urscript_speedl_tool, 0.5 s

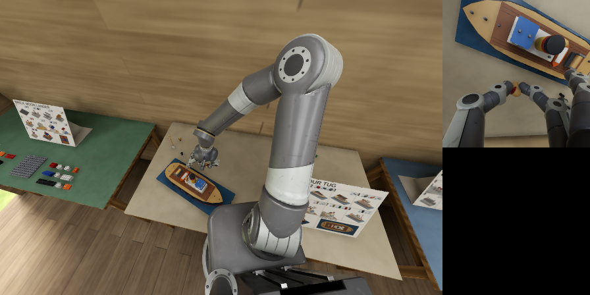R -80 749 409, -7 100 2, -98 -7 20, 7, tips 0 -17 175, 30 95 176, 0 14 178, -30 95 176. Base. Camera 925, 0 82 57, 100 0 0

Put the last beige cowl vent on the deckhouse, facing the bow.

speedl(in_tool([0.085, 0.139, 0.040, 0.00, 0.05, -0.63]), a=5)
rq_move(255)
set_thumb([0.000, 0.000, 0.000])
set_index([0.000, 0.000, 0.000])
set_middle([0.000, 0.000, 0.000])
set_ring([0.000, 0.000, 0.000])
set_base([0.000, 0.000, 0.000])
